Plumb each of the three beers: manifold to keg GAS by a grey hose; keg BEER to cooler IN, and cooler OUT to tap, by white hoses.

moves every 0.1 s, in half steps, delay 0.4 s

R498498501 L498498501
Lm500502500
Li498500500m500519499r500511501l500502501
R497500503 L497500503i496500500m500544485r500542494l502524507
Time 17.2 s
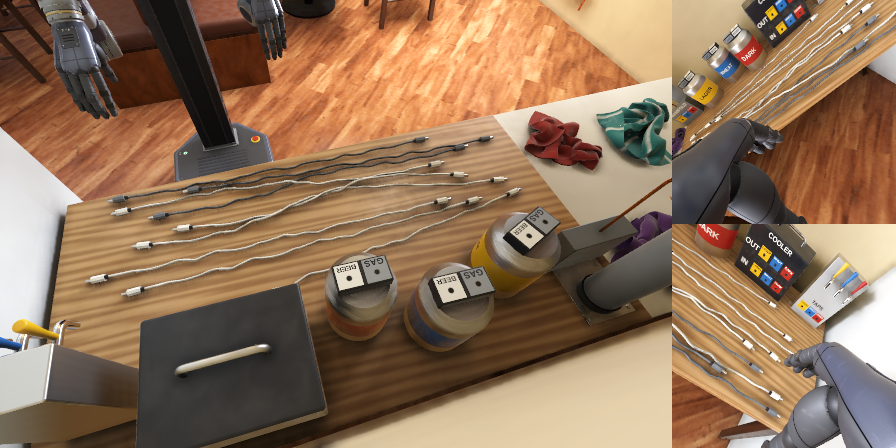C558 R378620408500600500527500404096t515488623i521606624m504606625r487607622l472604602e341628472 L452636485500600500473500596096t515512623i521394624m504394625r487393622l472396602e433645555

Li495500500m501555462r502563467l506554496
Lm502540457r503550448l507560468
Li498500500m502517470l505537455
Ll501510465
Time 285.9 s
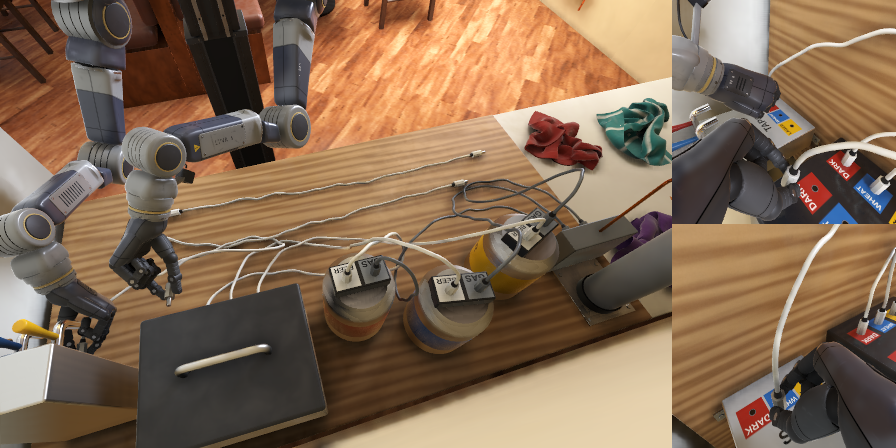C558 R384661282480551416574564522003t514534624i516560625m506545563r489543556l478542551e368648384 L428639302541563434591466524004t516467624i516441625m506455562r490457556l478458551e473630394

R476520492502498499500 L512516504514496503500
R476522488 L515522500515496505500
R482520486 L518528497512496504500
R488516485 L519528493510496503500
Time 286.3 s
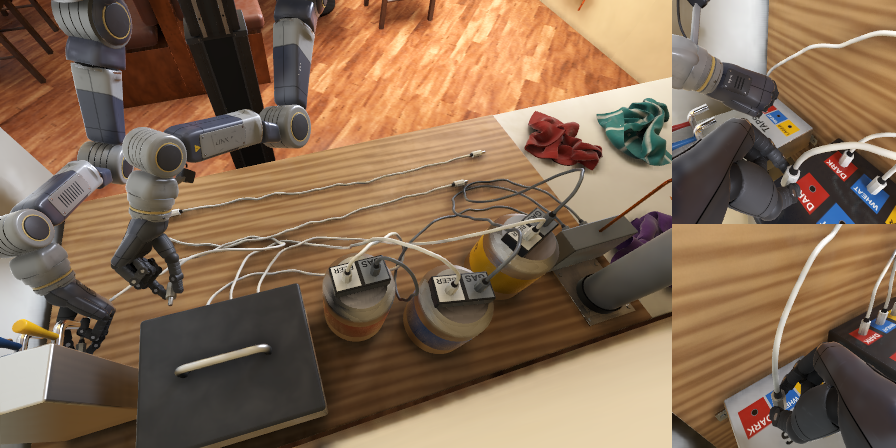C558 R383663281480551417573564523003t514534624i516560625m506545563r489543556l478542551e367648384 L429640303541565437591466524004t516467624i516441625m506455562r490457556l478458551e473629393

R497510486 L513520489505498502500
R501506487 L508512488503500501500
R503504490501498502500 L505506490
R505500496 L502502493
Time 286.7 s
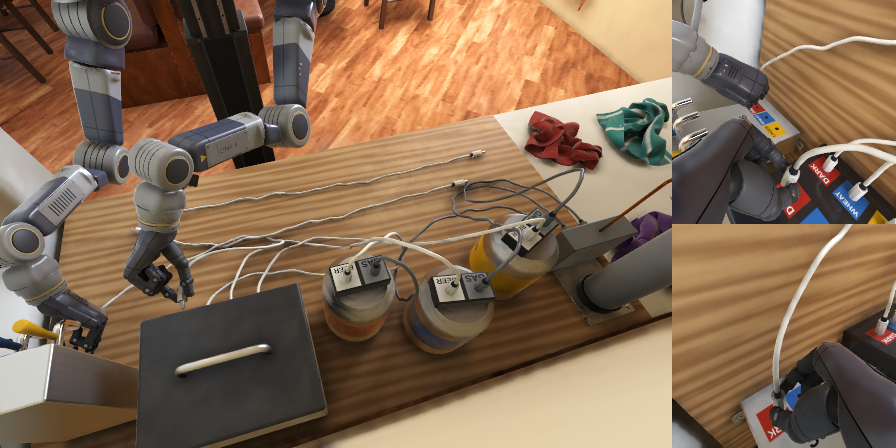C558 R378667279481552417573564524003t514534624i516560625m506545563r489543556l478542551e366648383 L432645302541572444591466523004t516467624i516441625m506455562r490457556l478458551e473628393

hold
hold
hold
hold
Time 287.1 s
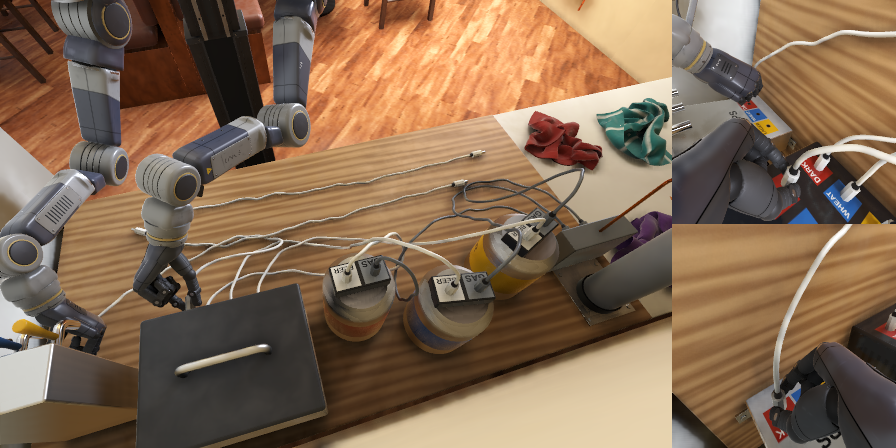C558 R377670275481553417573564524003t514534624i516560625m506545563r489543556l478542551e366646381 L434649299541574446591466523004t516467624i516441625m506455562r490457556l478458551e473627392

R500500500497500499500t502514496i502486495 L503500501
R499502496495500498500 L503500497
R500502496496498500500 L504500494
R504500494 L503502492
R506500493 L502502493
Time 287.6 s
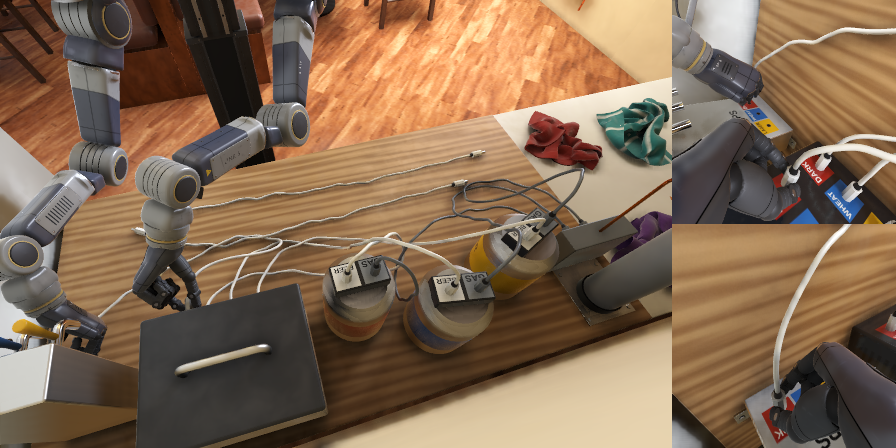C558 R378670275481552417573564524003t514534624i516560625m506545563r489543556l478542551e366646381 L434649299541574446591466523004t516467624i516441625m506455562r490457556l478458551e473626392

R505500496 L502500495
R503500497 L503500497
L502500499498498501500
R500500500 L498498501
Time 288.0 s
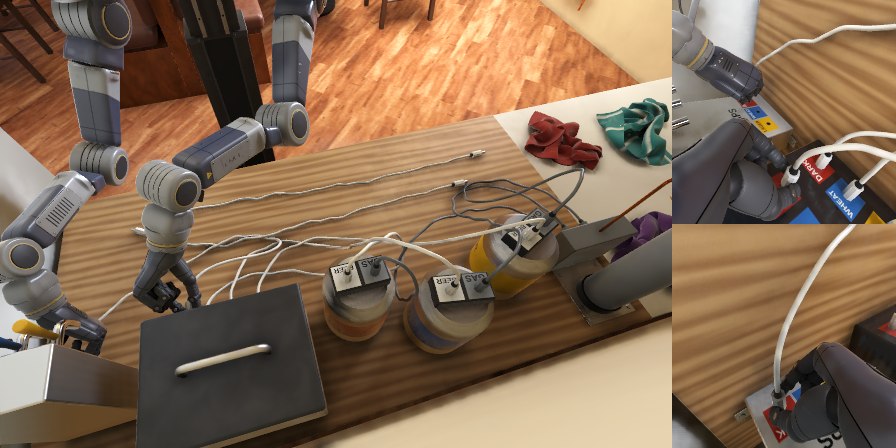C558 R378670273482550415573564523003t515534624i517560625m506545563r489543556l478542551e366646381 L434650297541574446591466523004t516467624i516441625m506455562r490457556l478458551e473625391

R500502500 L498498501500500500500
R503502501 L502500499
R507498502 L505504502
R510494503 L508502503500502500500t501485495
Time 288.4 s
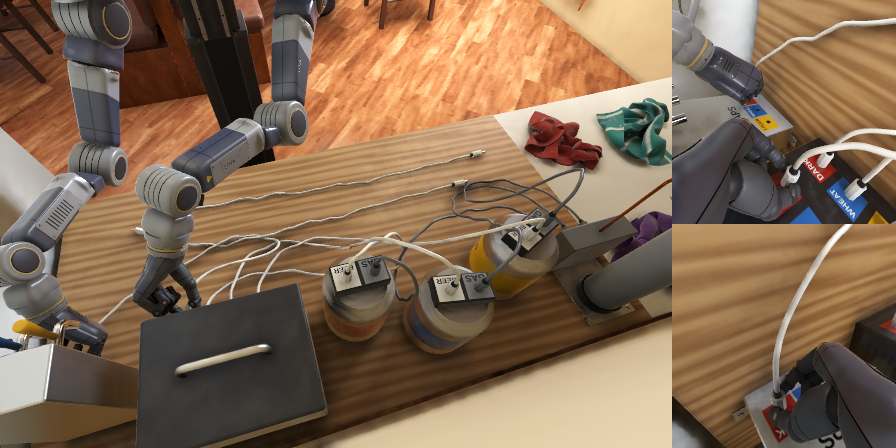C558 R378671272482550415573564523003t515534624i517560625m506545563r489543556l478542551e367645380 L434650296541574446591466523004t516467624i516441625m506455562r490457556l478458551e473624391

R507492502 L510498503
R502492499 L509492501
R497492499502498499500 L505490502
R493494498 L500490500t503482494i503517493
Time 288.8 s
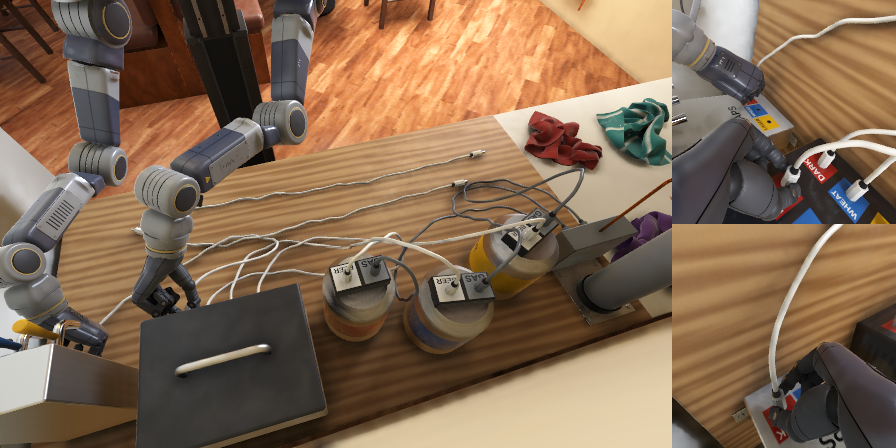C558 R379671272482550415573564523003t515534624i517560625m506545563r489543556l478542551e367645380 L434651295541574446591466523004t516467624i516441625m506455562r490457556l478458551e472624390

R493498498 L497492499t504479493i504520492
R496502500t501516495i502482494 L495496498t504476491i504523490
R497504499t502519493i502479492 L495502498t504474489i504525488
R502504499t502522491i503476490 L496506501501502502500t502481493i500519492
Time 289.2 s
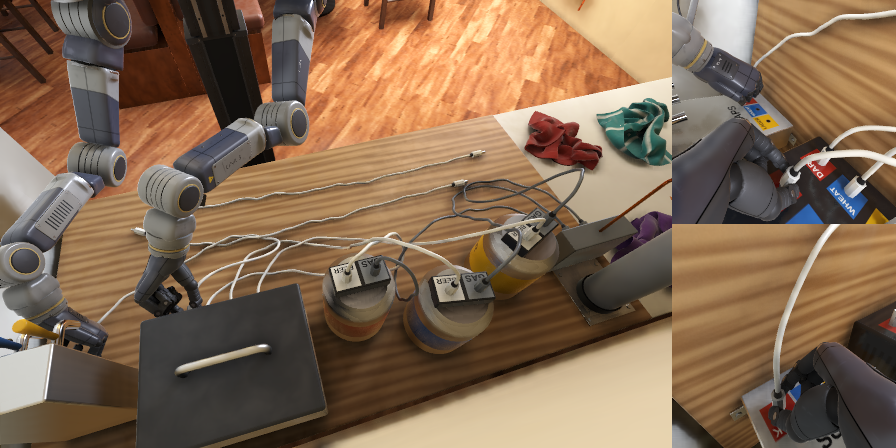C558 R379670272483551416573564524003t515534624i517561625m506545563r489543556l478542551e367645379 L435650295541574446591466522004t514467624i516441626m506455562r490457556l478458551e473624390

R506502500501498502500t503525490i505474488 L500506500t502479493i500520492
R506498498t503527488i504471486 L506502498500502500500t503476491i504522491
R506498498503498501500t503529488i501470485 L507496495500504500500t503473489i505525489
R506496493503496501500t504529487 L508496493501504502500t502471488i506528487
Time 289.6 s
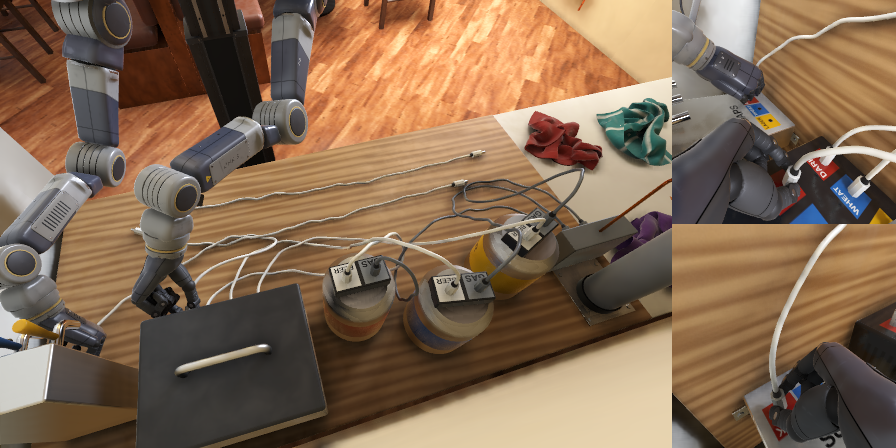C558 R378671271483551416573564524003t515535624i515561625m506545563r489543556l478542551e366644379 L434650295541574446591466522003t516467624i517441625m506455562r490457556l478458551e472623390

R505496490503496501500 L510498492501504502500t502470487i506529486
R504494488503496501500 L509498490501504502500t501470487i506529485
R506494487501496502500 L508498488501504502500
R505496490
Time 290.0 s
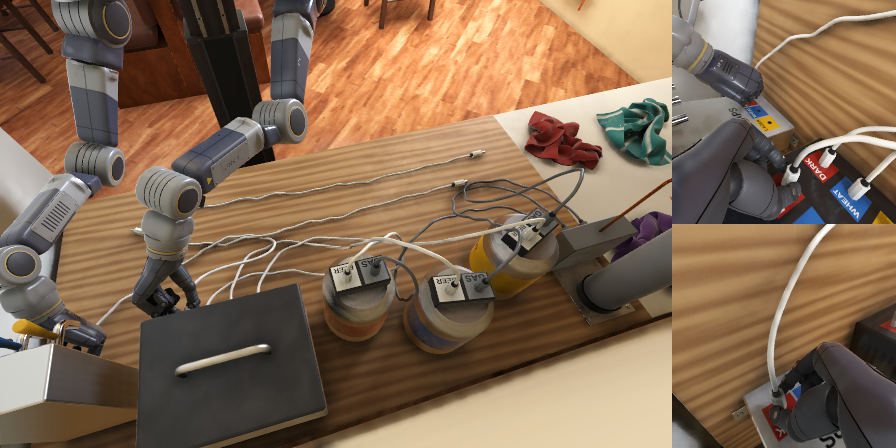C558 R379671271484552416572564526002t515535624i517560625m506545563r489543556l478542551e366644378 L434650295539574446592466520003t518467624i516441625m506455562r490457556l478458551e472623390

R502496495
R502496499497502499500t501529487 L504500500497496499500
R501498504496504500500 L504500505497494499500t499470487
L504500505
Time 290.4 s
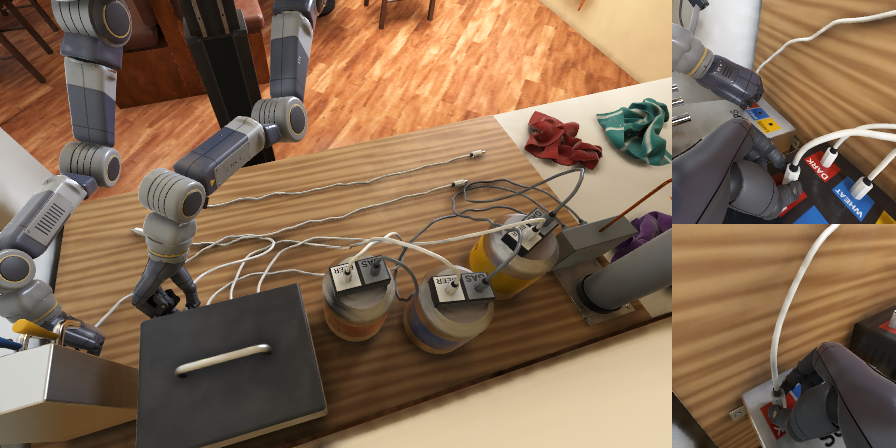C558 R379670270486554417571564529002t516535624i516560625m506545563r489543556l478542551e366641376 L434650294536576446593467517003t519466624i516441625m506455562r490457556l478458551e472621389

R501496502 L503498503
hold
hold
R501498502497502499500t500522491i504477490 L503500503495500498500t500477491i504523490
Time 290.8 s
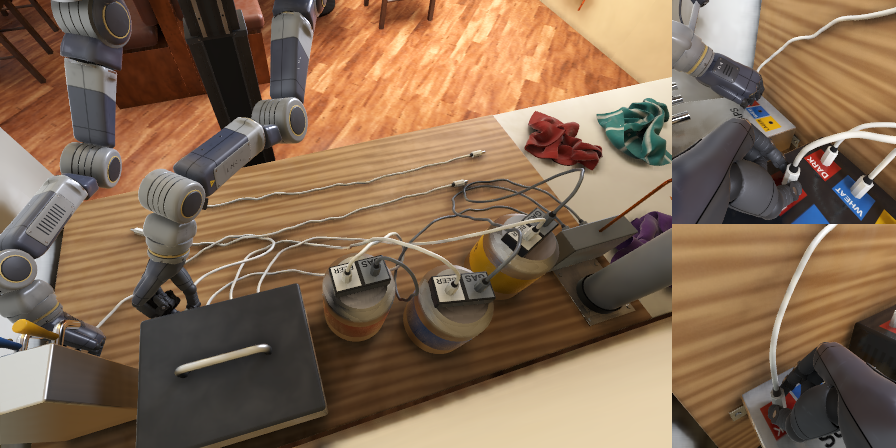C558 R379671270485553417571564528002t516535624i516560625m506545563r489543556l478542551e366642377 L435650294538575446593467519003t518466624i516441625m506455562r490457556l478458551e473622389

R501498502497504499500t500508498i501492498 L503500503490500497500t500492498i502508498
R501500504500506500500t500499500i497501500 L502502506485500495500t500501500i499499500
R500504506500506500500t500498500i494502499 L502504510483500494500t500502500i498498500
R498502516497506499500t501497500i498502499 L499504520483500496500t501502499i499497499
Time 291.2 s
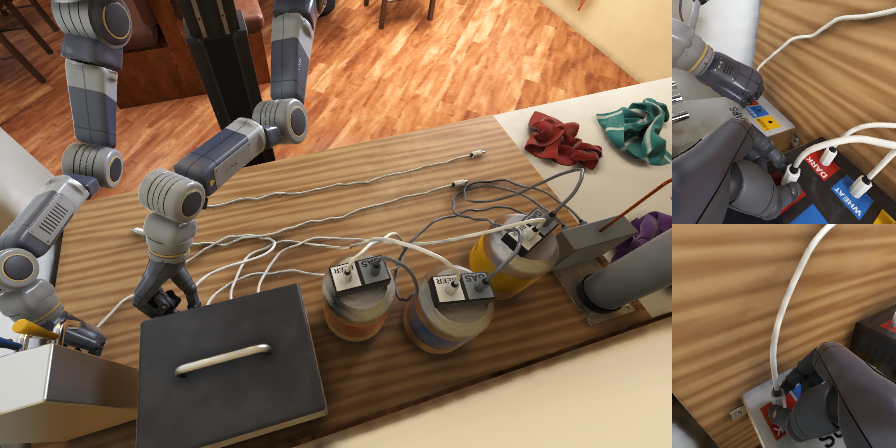C558 R379671270485553416572564527002t516535624i516560625m506545563r489543556l478542551e366643377 L435650294538575446592467519003t517466624i516441625m506455562r490457556l478458551e473622389

R494500528497506499500 L495502530486500497500i499499499
R493498531 L493500533492500497500t500501500
R495498526 L495500526
R497500514 L497500514m500500502r500501502l500501501
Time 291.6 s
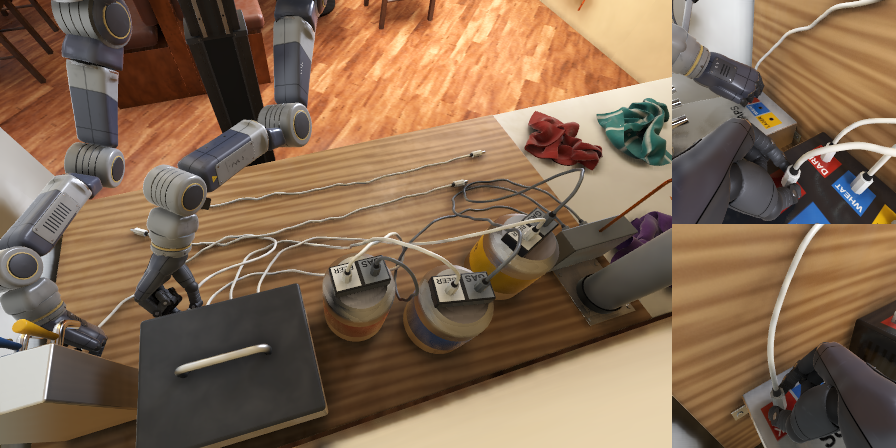C558 R379671270482552416573564524005t515533624i516563626m506545563r489543556l478542551e367644378 L435650294540568439591466522006t516469625i516439626m506455562r490457556l478458551e474628392

Rt500499500i500499500m500500502r500499502l500500502 Lt499500500i500499500m500501504r500504504l501503503
Rt499499500m500499507r500498506l501498505 Lm500501508r500501505l500501504
Rt499504500i500498500m500499511r501498510l501497508 Lt498496500i500503500m500501510r500501508l501501508
Ri500496500 Lm500500508
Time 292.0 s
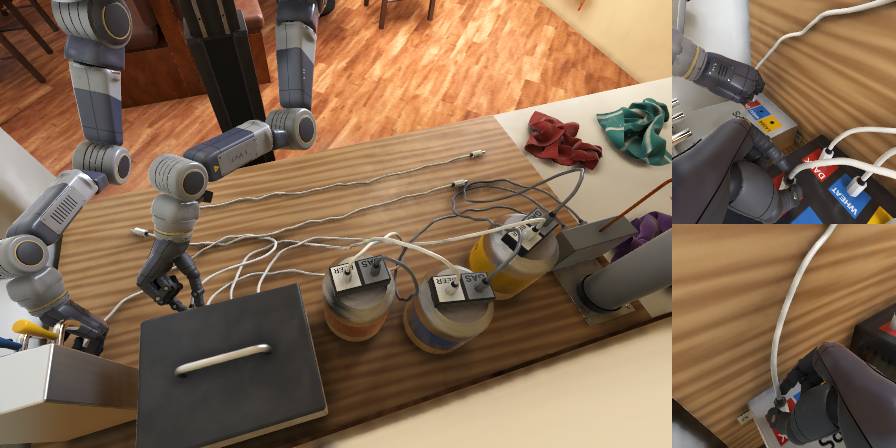C558 R377671276480551416574564521008t516531624i515564625m506545563r489543556l478542551e367648383 L434651300542563434591466525008t517470624i515438625m506455562r490457556l478458551e476634397

Rt499505500 Lt499496500
Ri501496500 Lt500496500i501504500
Rt500501500i500499500 Lt500497499i500503499l500500499
Rt501506498i501495498m500500499r500500499l500500499 Lt501493498i501506498m500500497r500500498l500500498
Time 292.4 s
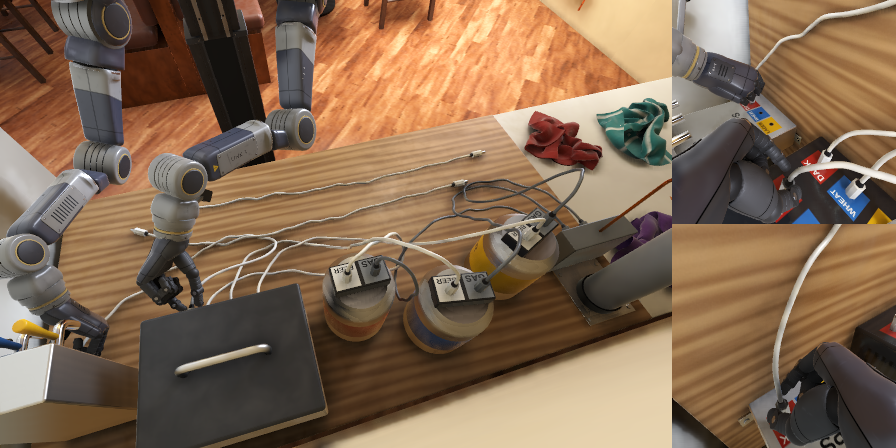C558 R377671276480551417574564521007t515532624i515563625m507543570r490541562l478540556e367648383 L433651300542563434591466525007t516469624i515437625m507457570r490459562l478460556e476634397

Rt501510497i501490497m500500497r500500497l501500497 Lt501489496i501509496r500500497l501500497
Rt502511496i502489496 Lm500500497r500500497
Rm500500497r500500497l501501497 Lt501490497i502508498m500500497r500500497l501499497
R501496502m500500497r500500497l501500497 L501498502m500500497r500500497
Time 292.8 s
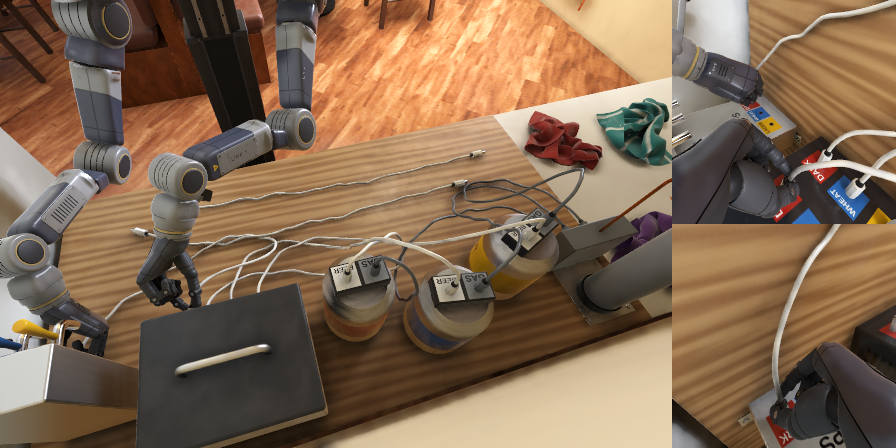C558 R377671276480551416574564521001t515536624i516560625m507544574r490540566l479539559e367648383 L434651300542563434591466525001t515465624i516442625m507457574r490459566l479461560e476634397

R502496499t501510497i501490497m500500497l500500498 L502498499i501508497m500500497r500500497l500500498
R504498494m500500497r499500497l500500498 L502498495t501489497i501509497m500500497r500500497l500500498
R505498490m500500497l500500498 L505498490m500500497l500500498
R507496484m500500497r500501497l500501498 L507496484m500500497r500499497l500499498
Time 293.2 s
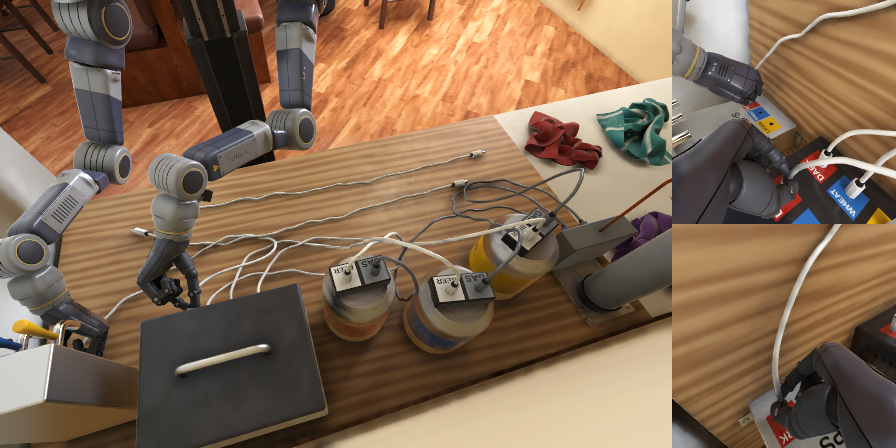C558 R377671276480551416574564521000t515539623i516558624m507544571r491540563l479539556e367648383 L434651300542563434591466525000t516463623i516444624m507456570r490459562l479460556e476634397

R509494479 L510496481
R508494477t500510496i502489496m500500497r500501498l500501499 L513496478i501510496m500499498l500499498
R509492475 L514496475
R511488472 L515492473m500499498r499499499l500499499
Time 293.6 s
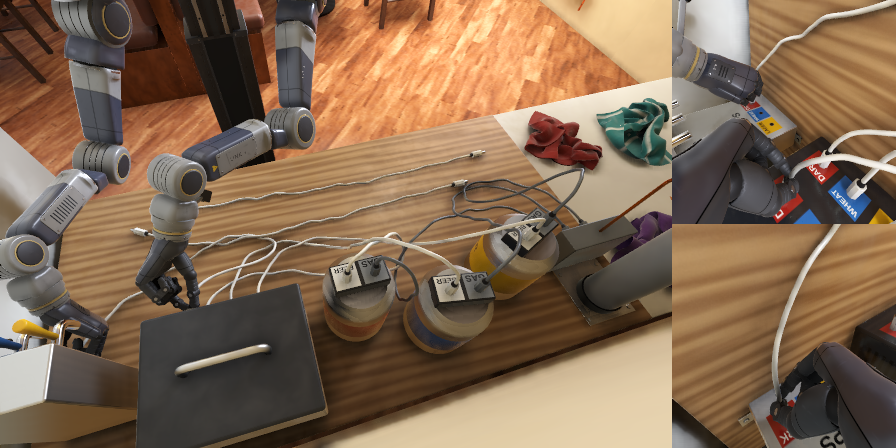C558 R377671276480552417574564521000t516539624i516558625m507544567r490540559l479539553e367647382 L433651299541563435591465524000t517463624i517444624m507456566r490460558l479460553e475633396

R512488470m500501499r500501499l500501499 L519492471
R511490468 L521496470
R508494471 L524500469t495492497i501508498r500499500
R509494473 L522500468t494496498i500504499m500500502r500500501l501501501
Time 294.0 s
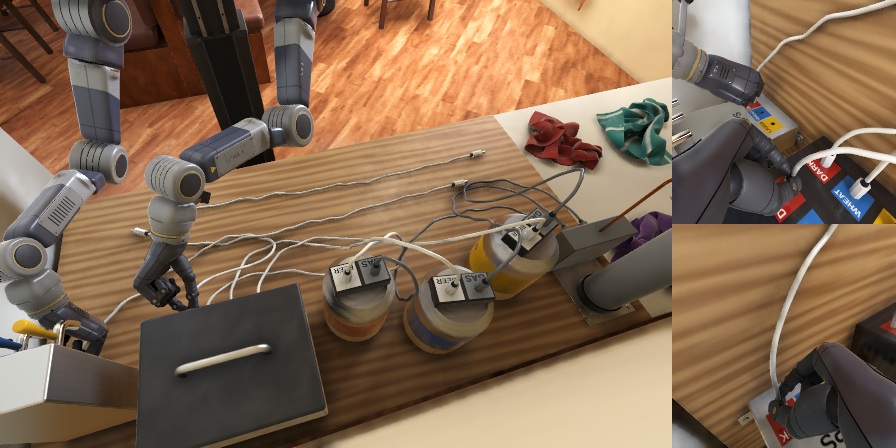C558 R378671274479553417574564522000t519539623i517558625m507544564r490541557l478541552e367645380 L433650298541564435591465524000t521462624i517444624m507455564r490459557l478459551e475631395

R511494472 L519500467
R513494473 L520500469t494495499m500501503r500501503l501501503
R513490473 L522496470
R511488472
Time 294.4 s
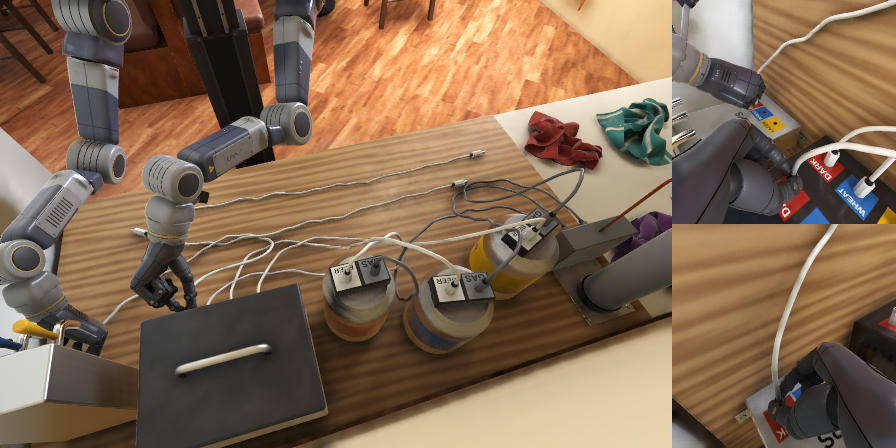C558 R378670273480553418574563522000t519539623i517558625m507545563r490542556l478542551e367644379 L433649298541564435591466523000t522462624i517444624m507455563r490458556l478458551e475630394

R509488473 L527496470m500500502r500500501
R506488472 L528498472
R505490470 L528502472
R508492471 L527502470
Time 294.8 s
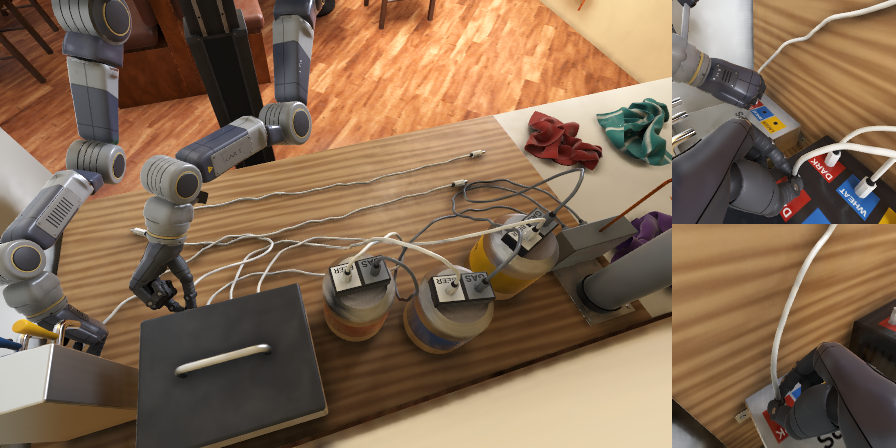C558 R378670273479553418574564522000t520539623i517558624m507545563r490542556l478542551e367644378 L432649297541564435591465523000t522463624i517444624m507456566r490459559l479459553e474630394

R511492472 L524502469
hold
hold
L526506468
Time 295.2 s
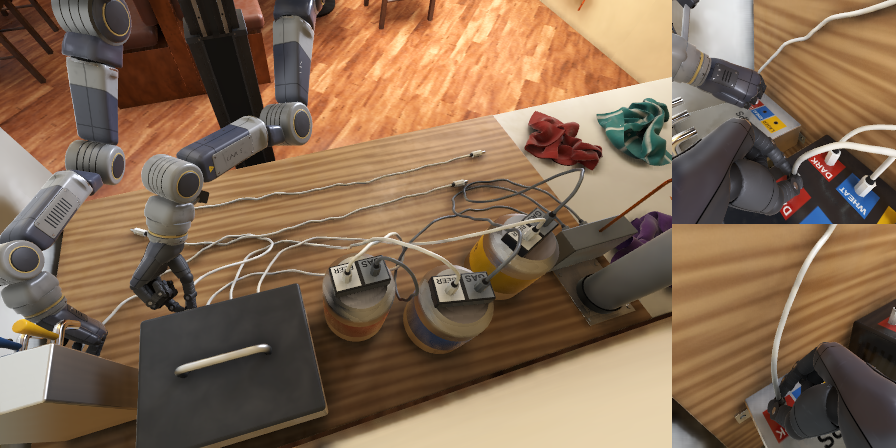C558 R378670273480553418574563523000t520539623i517558625m507545563r490542556l478542551e367644378 L433649297540564435591466523000t522462624i517443624m507456567r490459560l479459554e475630394

L527508470m500500501r500500501l500501501
L524508469
L521506466
L521500466
L524496467
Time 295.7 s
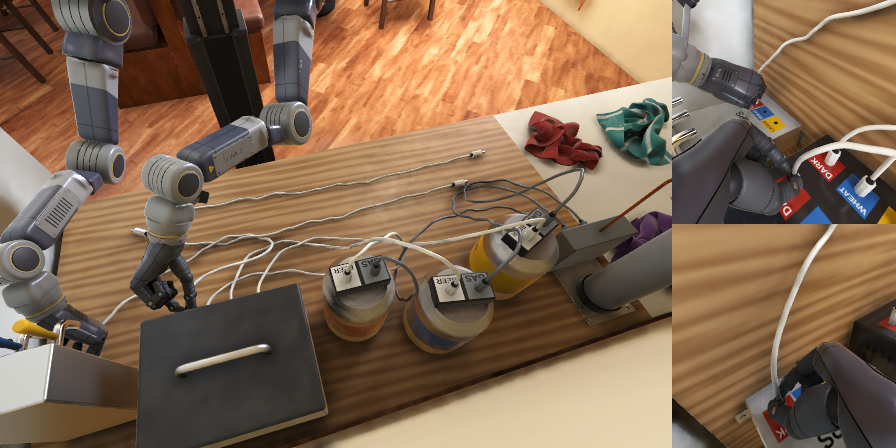C558 R378670273480553418574563523000t520539623i517558624m507545563r490542556l478542551e367644378 L433649297540564435591466523000t522462624i517443624m507456567r490459560l479459554e475630394

L526496468
L531496469
L533500468
L533504468
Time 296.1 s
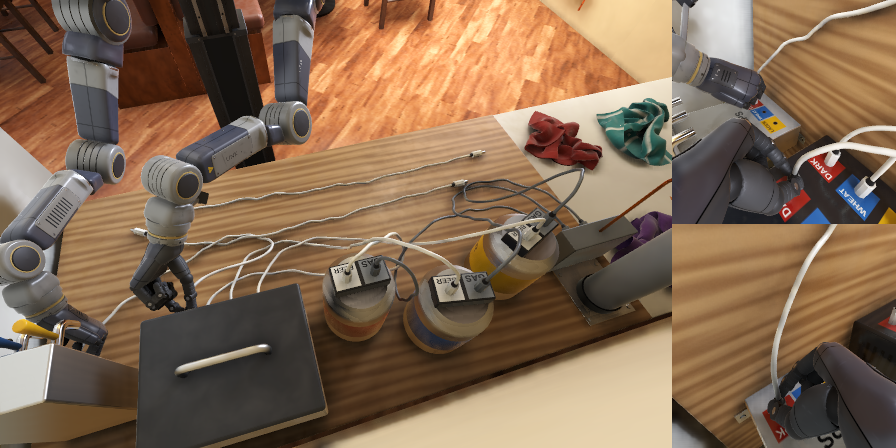C558 R378670273479553418574564523000t520539623i517558624m507545563r490542556l478542551e367644378 L433649297541564435591465523000t523463624i517444624m507456568r490459561l478460555e474630394

L531506469
L528508467
L527506466
L525502466
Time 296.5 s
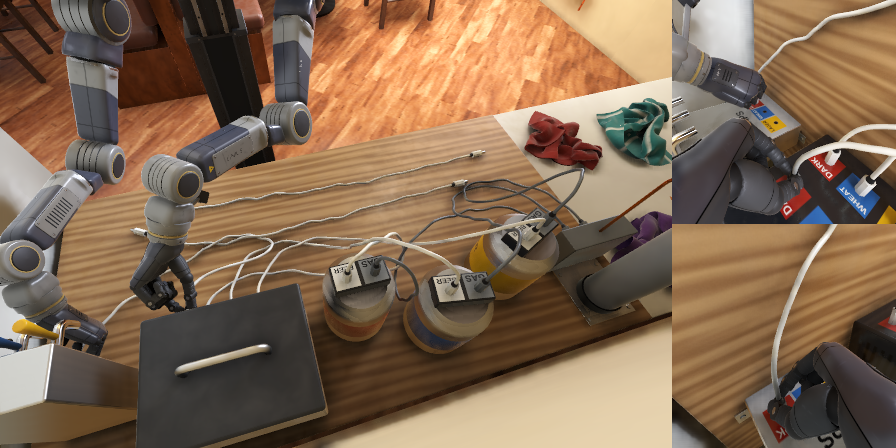C558 R378670273480553418574563523000t520539623i517558624m507545563r490542556l478542551e367644378 L433648297540564435591466523000t523462624i517443624m507456568r490459561l478460555e475630394

hold
hold
L528506467
L530508467
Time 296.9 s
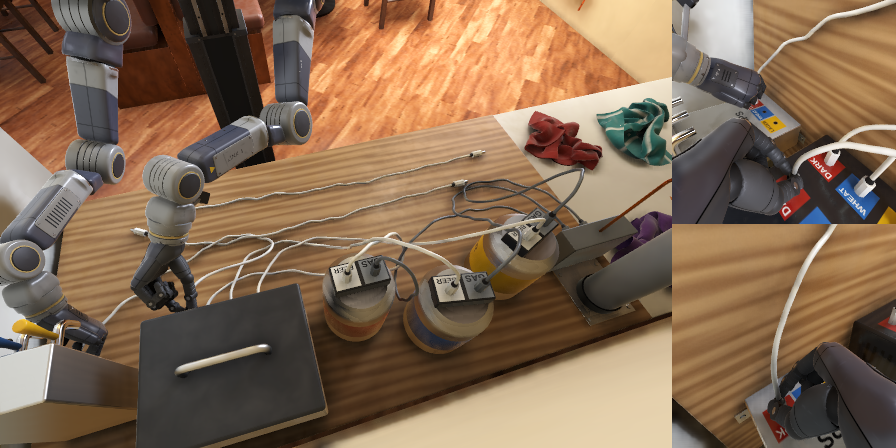C558 R378670273480553418574563523000t520539623i517558624m507545563r490542556l478542551e367644378 L433649297540564435591466523000t522462624i517443624m507456568r490459561l478460555e475630394

L527508466
L525506464
L524502463
L527498464
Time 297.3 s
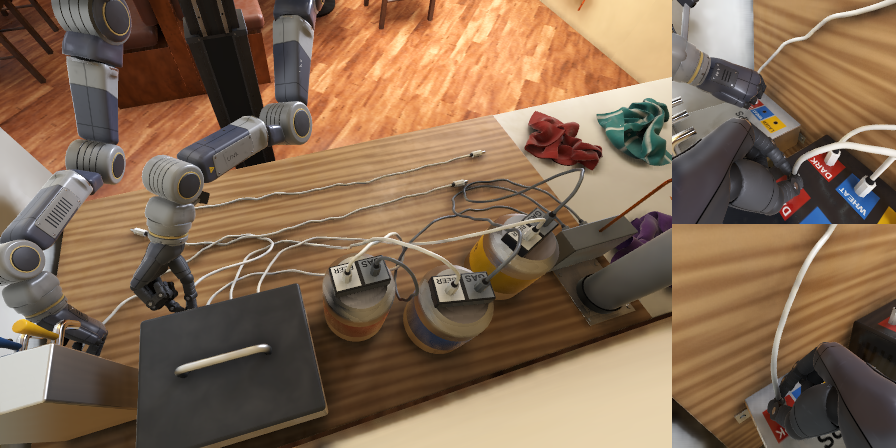C558 R378670273480553418574564523000t520539623i517558624m507545563r490542556l478542551e367644378 L433649297540564435591466523000t522462624i517443624m507456568r490459561l478460555e475630394

L531496464
L534494465
L531500470
L530506473
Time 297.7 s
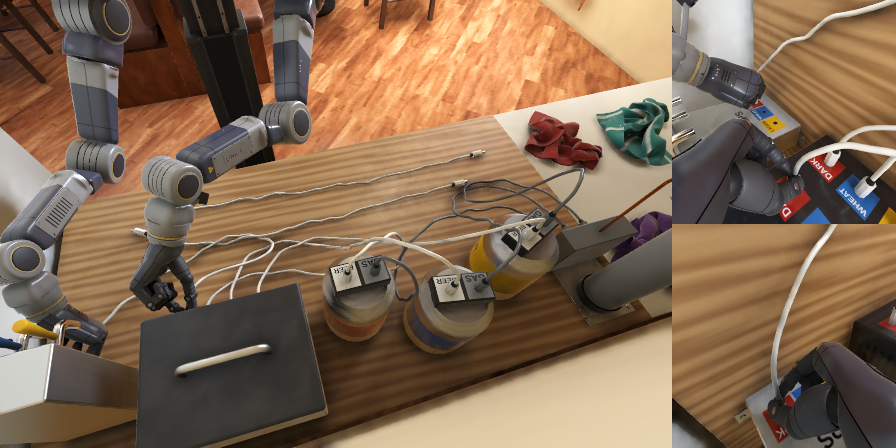C558 R378670273480553418574564523000t520539623i517558624m507545563r490542556l478542551e367644378 L433649297541564435591466523000t523463624i517444624m507456568r490459561l478460555e474629393

L522514479
L519516477497498499500
L519514477
L518512476
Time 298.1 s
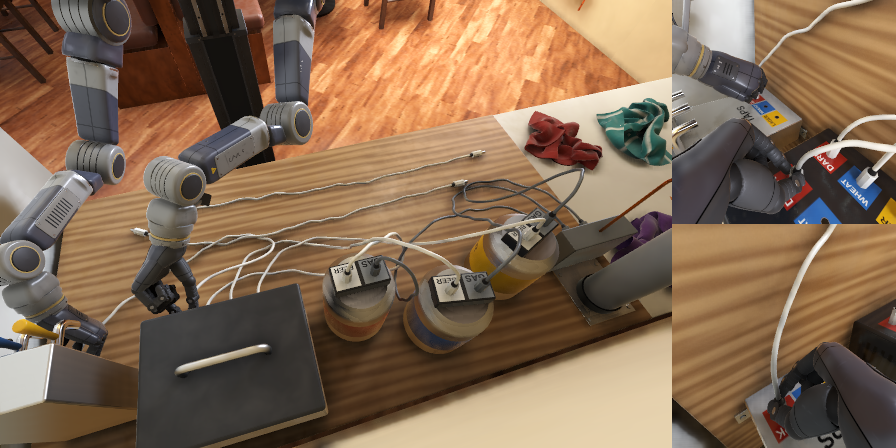C558 R378670273479553418574563523000t520539623i517558624m507545563r490542556l478542551e367644378 L435647295541564435591466524000t526460623i516441625m507456568r490459561l478460555e475629393

L518510476
Lm500501501r500500501l501500501
hold
hold
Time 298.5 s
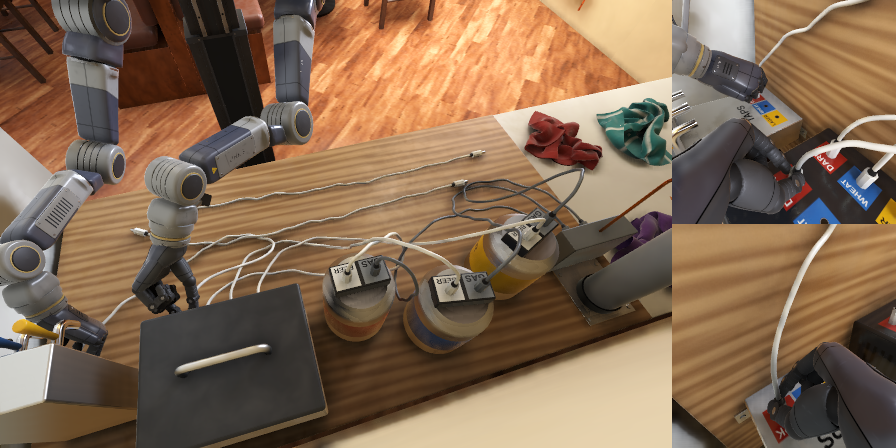C558 R378670273479553418574564523000t520539623i517558624m507545563r490542556l478542551e367644378 L435648295541563434591466524000t526460623i516441625m507456568r490459561l478460555e475629393

R507494484496500500500t497509497i501491497m500500501r499501500l500500501 L513506489t495499500i501504499
R502496495498500501500t496501499i499498499m500499505r499500503l501499503 L506502498t500501500i500501500m500499499r500500499l500500499
R503498501500500500500t495492501i498505501m500498508r500498508l501498507 L503502503500500500500t500502500i500499500
R502496506t496489501i498508501m500499506r500499506l500498505 L503498507t500503500i500497500
R508486514499502498500t496490501i498509501 L497484514500498500500t499504500i499496500
R512476525499506498500t498493500m499500502r500500502l500500502 L491470521498496501500t499504500i499496500
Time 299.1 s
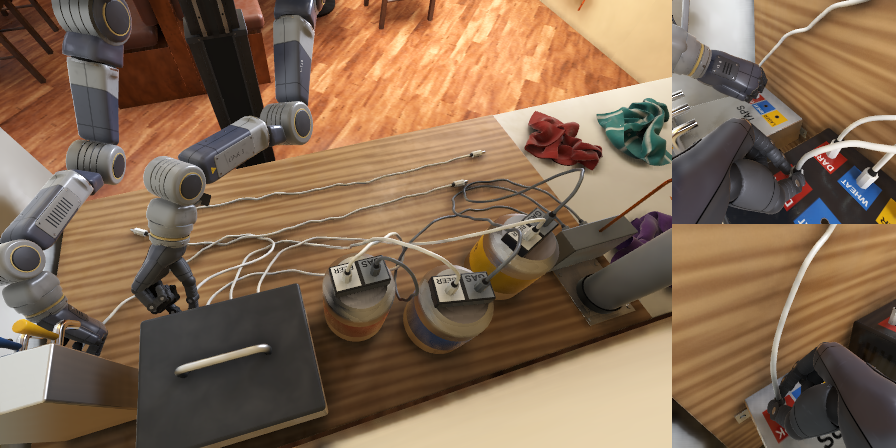C558 R378670273480553418574564522000t520539623i517558625m507545563r490542556l478542551e367644379 L434648295541563434591466524000t526461623i516441625m507457569r490459562l479460556e475629393

R516472530494514496500t499498500i499501500m499500502r500500502 L496460534494486502500t498505501m500501501r500500501l500500501
R517472532491522493500m500500502r500500502l501500502 L511462545493474503500t494505501i500498500m500500502r500500502l500500502
R518476534492528490500t500501500i500499500m500500502 L538474554493466503500t492505501l500501502
R518478534492530490500m500500502r500499501 L565486562493466503500t492503500m499500502r500500502l501501502
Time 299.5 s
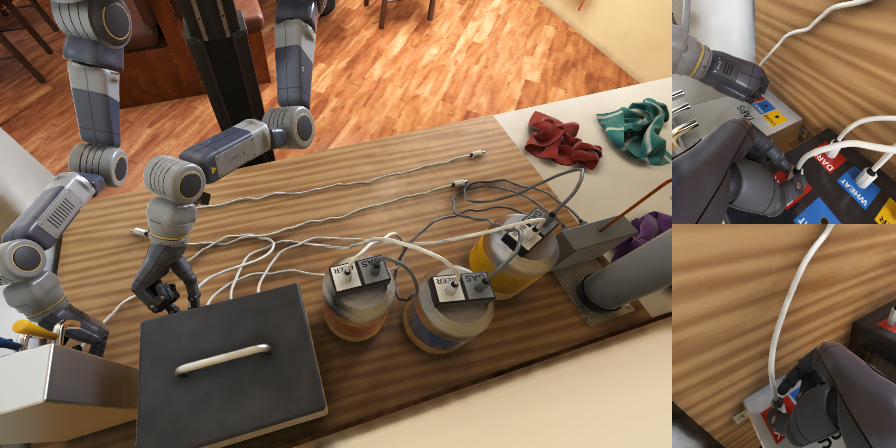C558 R379670274479553418574563523010t515529624i515565625m507544570r490541563l478539557e367646380 L434647296542564435591466525002t527464623i516438625m507456568r490459561l479460555e475630394

R516482535490532491500 L581496565493468503500t495502500m499500502r500500502l500500502
R511484539490532491500 L586502565493470503500m500500502r500500502l500500502
R509488544490532491500 L588504564494472500500t499501500m500500502r500500502
R506490547490532491500 L589504564494474500500t499501500m500500502
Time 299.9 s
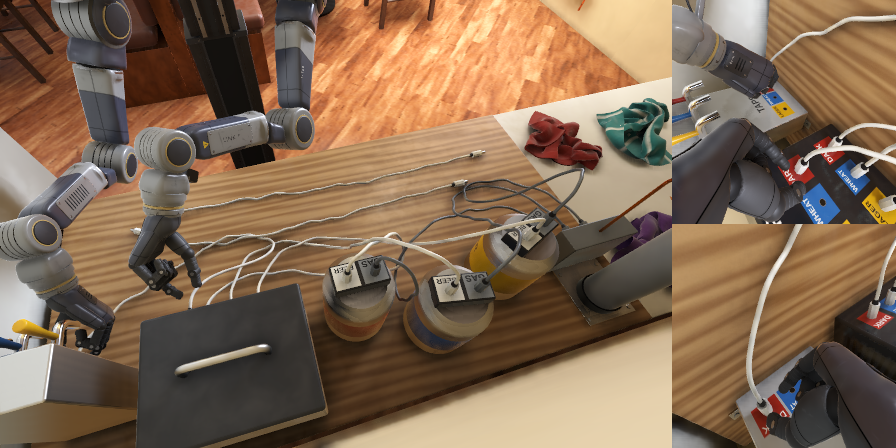C558 R382664281469551419580560507013t515527624i515566625m506543573r490541565l479539559e369650386 L437639305551561440586469541009t521470624i515435625m507456570r490459562l478461557e476634397

R503492551490532491500 L591506561494474502500r500501501
R501492551490532491500 L591508561494476502500m500500501
R501494551490534491500 L592510560496476501500
R502496553490534491500 L592510558496476501500
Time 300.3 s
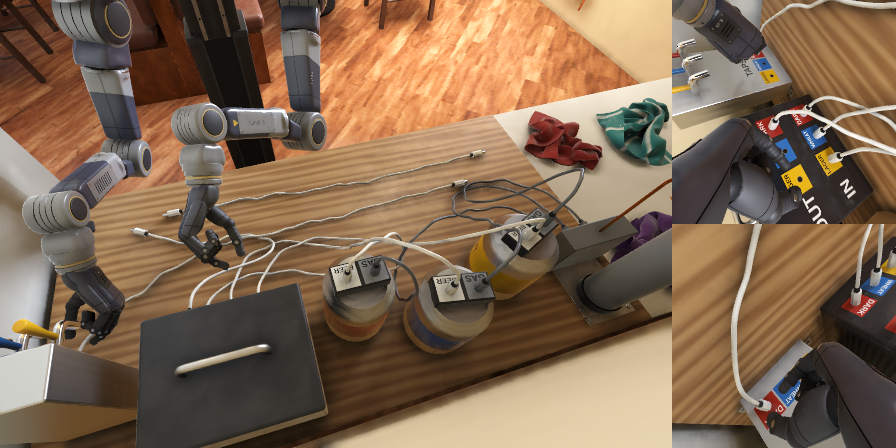C558 R384661289454548425583554483012t515527624i515566625m506543574r490540566l479539559e373656395 L455639320562560449575474561011t516471624i515435625m506456572r490459565l478461559e483645407

R502496555490532491500 L592510558496478501500
R500496556490532491500 L592510558494478502500
R500496554490532491500 L593510556494476502500
R498496555490532491500 L592512554496478501500
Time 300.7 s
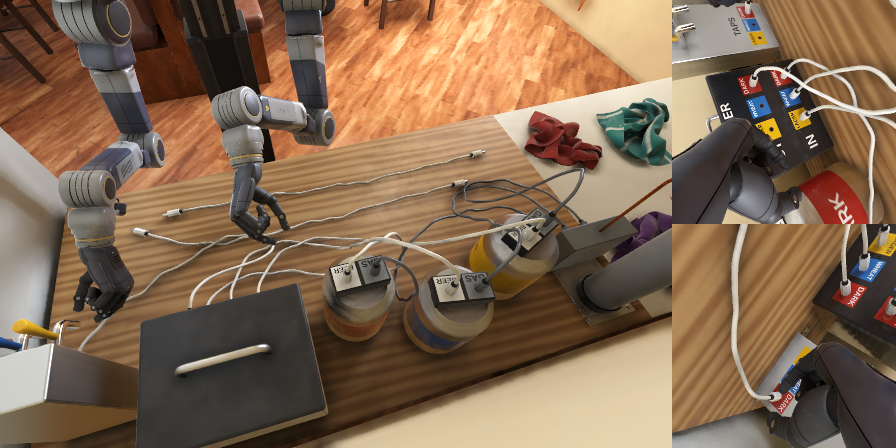C558 R383659302438546437578544456012t515527624i515566625m506543574r490540566l479539559e378661408 L478641335570559460561480576011t516472624i515435625m506456574r490460566l478461559e489656424

R498498555490532491500 L592512554496478501500
R498498555490532491500 L592512554494478502500
R500498554490534491500 L591512552494478502500
R500498554491534488500 L593514551496478501500
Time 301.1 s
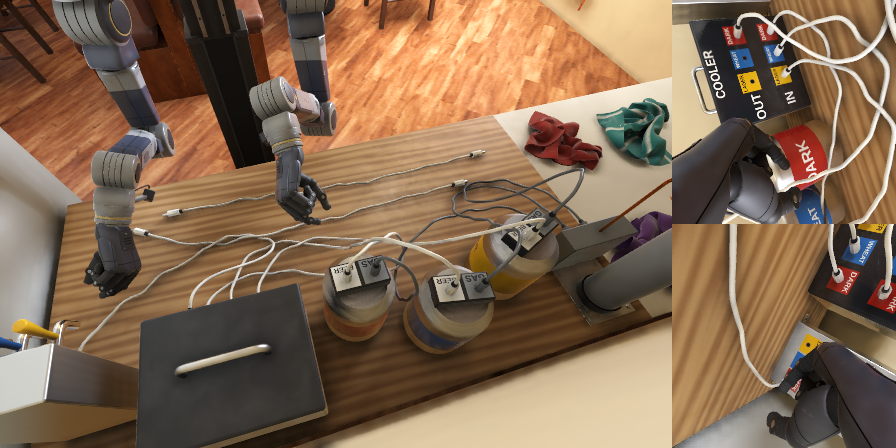C558 R383659313429547448569536438012t515527624i515566625m506543574r490540566l479539559e380662416 L496643347574559468550484585011t516472624i515435625m506456574r490460566l478461559e490660435

R500498554489532489500 L593514550496478501500
R498498555490532491500 L593514550494480502500
R499498552492532490500 L594514549494480502500
R498500550492532490500 L594516549494478502500
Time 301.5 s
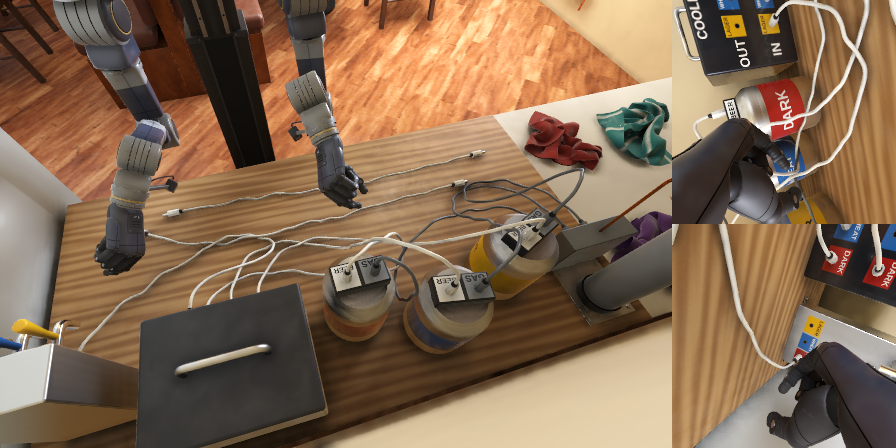C558 R382658326421549463554526420012t515527624i515566625m506543574r490540566l479539559e380663424 L517646359577560479535488593011t516472624i515435625m506456574r490460566l478461559e487662448

R499502548490534491500 L594516549495478504500
R499502546492534490500 L594516549497478503500
R497504542492532490500 L594516547496478501500
R498506537490532491500 L594520547494476502500
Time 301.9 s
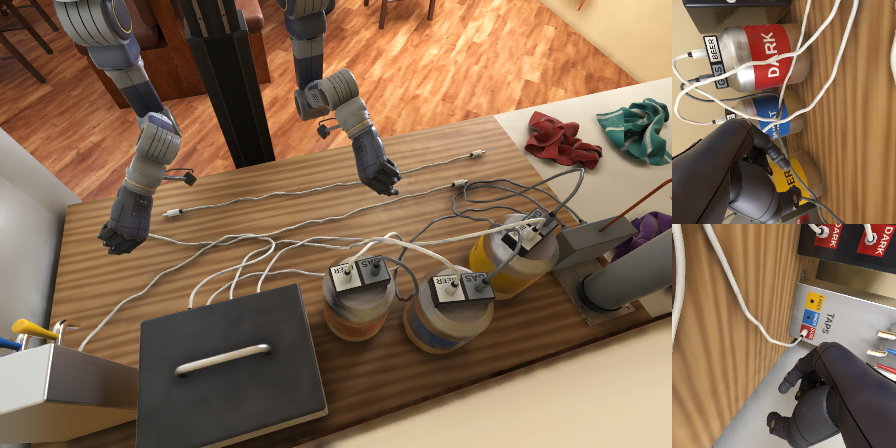C558 R381658338418553479534516407012t515527624i515566625m506543574r490540566l479539559e380663429 L538650370579561489520492598011t516472624i515435625m506456574r490460566l478461559e484663455

R498510533492532490500 L594522547493474503500
R498512527492532490500 L592522543494474502500
R498516518493528492500 L581526537495474504500
R497518510493524494500 L566530530493474505500
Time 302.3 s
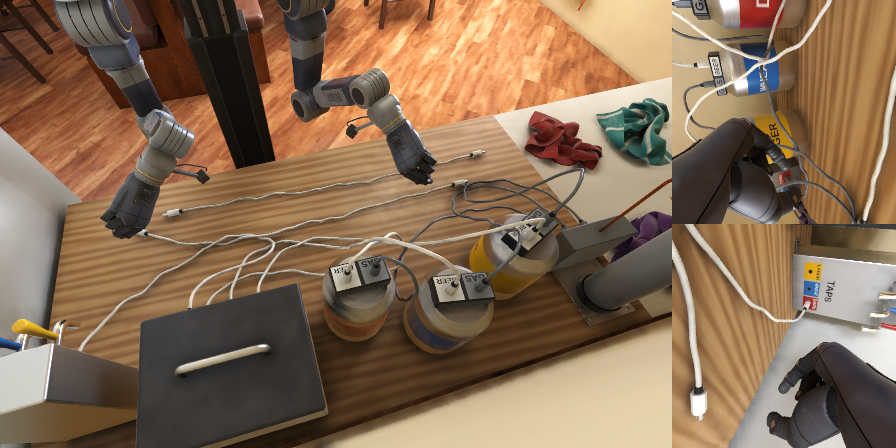C558 R381659348419558495511507401012t515527624i515566625m506543574r490540566l479539559e379662430 L559654381578563501503495600011t516472624i515435625m506456574r490460566l478461559e483663455

R498522505495520493500 L543534522494480502500
R497524503496514495500 L523536515496486501500
R497522503497508497500 L509530507498492501500
R497520503 L501522502
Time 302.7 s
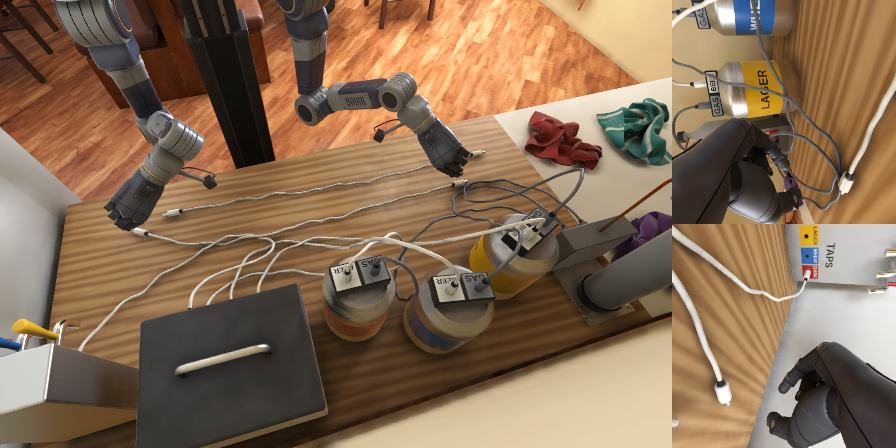C558 R381662355424564510488501401012t515527624i515566625m506543574r490540566l479539559e379663428 L579659391575565513483499599011t516472624i515435625m506456574r490460566l478461559e487662451

hold
L498502501
hold
hold
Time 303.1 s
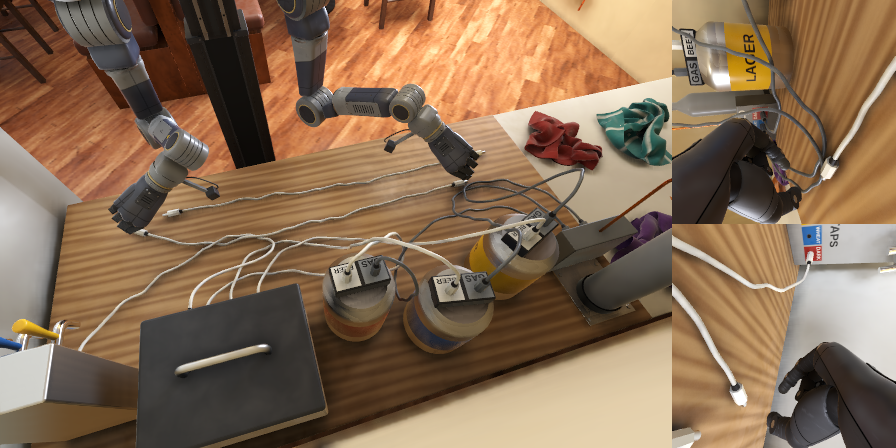C558 R381667356427567516477498403012t515527624i515566625m506543574r490540566l479539559e379663428 L586667395571567519472502596011t516472624i515435625m506456574r490460566l478461559e487662451

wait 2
R498500501 L496498501
hold
R496500501
L498498501
R498500501
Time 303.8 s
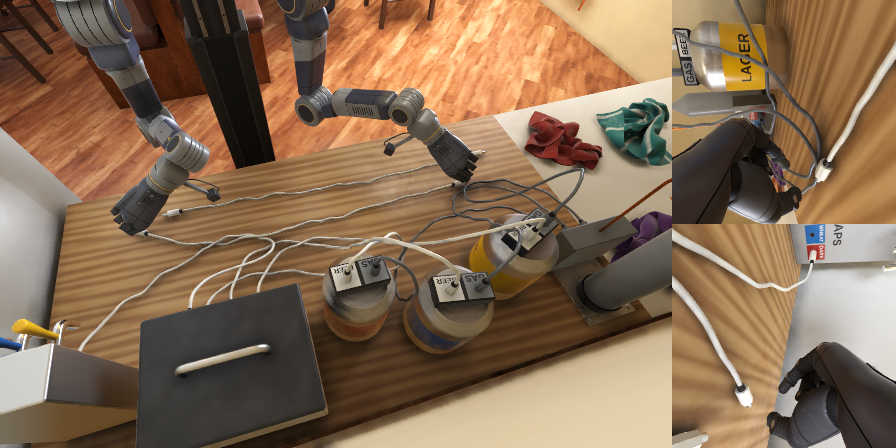C558 R381669356428567516477498403012t515527624i515566625m506543574r490540566l479539559e379663429 L586669394572567519472502596011t516472624i515435625m506456574r490460566l478461559e486662451

hold
R498508501500502500500
R496520501502506499500
R494530502502508499500
R494538502500506500500
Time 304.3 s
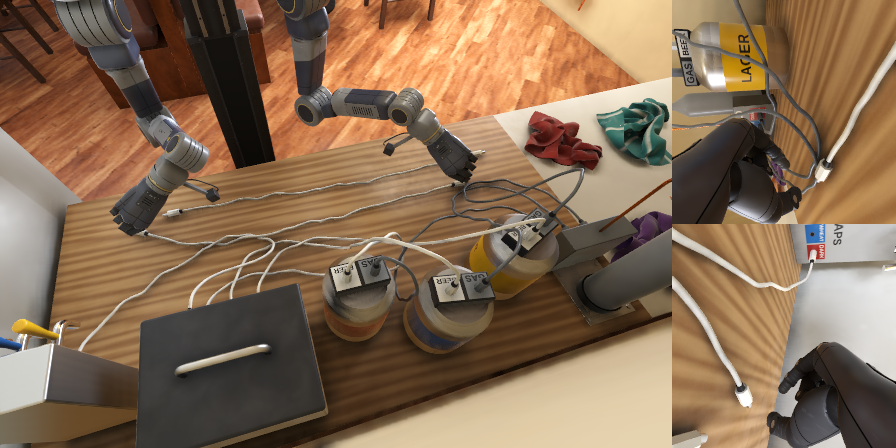C558 R381669355428567516477498403012t515527624i515566625m506543574r490540566l479539559e379663429 L585669394572567519472502596011t516472624i515435625m506456574r490460566l478461559e486662451

R495538504
R497532503
R498524501t500504500i500495500
R500516500
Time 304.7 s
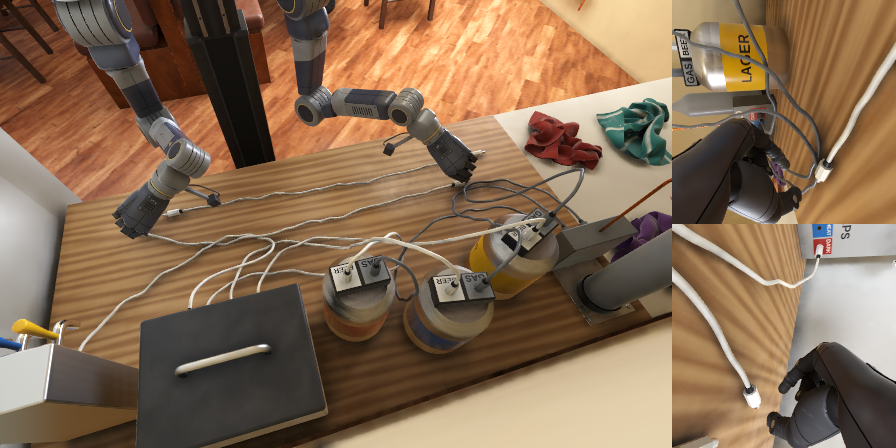C558 R380673356428567519473499404012t515527624i515566625m506543574r490540566l479539559e379663429 L585669394572567519472502596011t516472624i515435625m506456574r490460566l478461559e486662451

R499508503t500504500i500495500
R499504503t500503500i501495500
Rt501503500i501494500
Rt501504500i501493499
